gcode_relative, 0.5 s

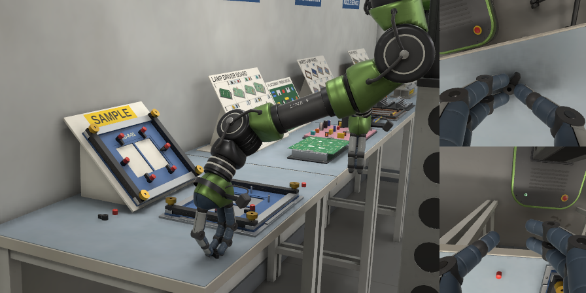R 122 -227 82, 0 0 -100, -17 98 0, 30, tips 0 -24 146, 12 23 147, -12 23 147. L 271 316 12, 0 0 -100, 31 95 0, 5, tips 0 10 145, 12 -13 147, -12 -11 146. Base. Camera -228 1308 468, 43 -88 -22, -89 -45 3

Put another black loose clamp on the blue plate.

T1 G91 G1 X0.0 Y0.0 Z0.0 A0.0 B0.0 C0.0 S29.7
T2 G91 G1 X3.9 Y-18.2 Z43.3 A0.0 B0.0 C-1.5 S0.0
T2 M100 (thumb) 0.0 1.8 0.8
T2 M100 (middle) 0.0 2.3 -0.1
